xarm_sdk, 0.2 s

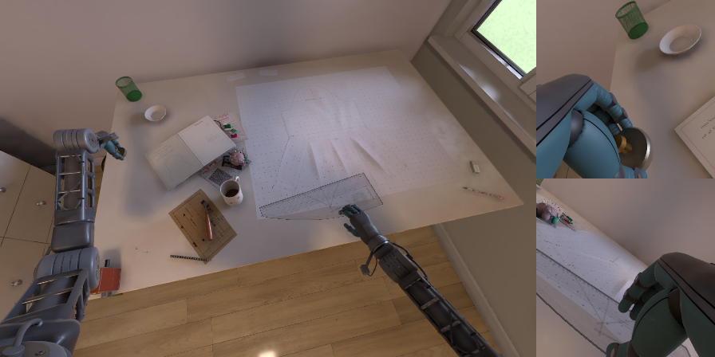R 468 -232 811, 39 26 -88, 74 48 47, 36, tips 15 21 124, 21 73 125, 4 72 125, -12 73 122. L 525 681 899, 0 0 -100, -69 -72 0, 44, tips 16 -17 124, 22 -76 125, 5 -76 125, -12 -69 122. Base. Head 12 64. Camera 220 13 1557, 43 9 -90, 21 -98 0
right.set_servo_cartesian([468.4, -232.1, 810.7, 151.9, -0.1, 123.1])
right.set_gripper_position(320)
right.move_thumb(15.2, 21.4, 124.1)
right.move_index(21.1, 72.6, 125.1)
right.move_middle(3.8, 72.4, 125.1)
right.move_ring(-12.3, 72.8, 121.9)
left.set_servo_cartesian([525.0, 681.2, 899.0, 179.8, 0.1, -43.9])
left.set_gripper_position(392)
left.move_thumb(15.5, -16.6, 124.4)
left.move_index(21.6, -76.0, 125.2)
left.move_middle(4.8, -75.7, 125.3)
left.move_ring(-12.3, -69.0, 121.6)
base.move(0.0, 0.0, 0.0)
head.move(12.0, 64.0)

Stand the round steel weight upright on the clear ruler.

right.set_servo_cartesian([471.7, -230.1, 824.1, 149.2, -0.2, 123.1])
right.set_gripper_position(323)
right.move_thumb(15.0, 21.1, 123.9)
right.move_index(21.1, 72.7, 125.1)
right.move_middle(3.8, 72.5, 125.6)
right.move_ring(-12.3, 73.0, 121.9)
left.set_servo_cartesian([525.2, 681.6, 900.0, 179.8, 0.1, -43.9])
left.set_gripper_position(262)
left.move_thumb(17.0, -45.6, 117.3)
left.move_index(20.5, -57.5, 121.1)
left.move_middle(4.8, -64.0, 121.6)
left.move_ring(-12.4, -68.9, 121.6)
base.move(0.1, 0.0, 0.0)
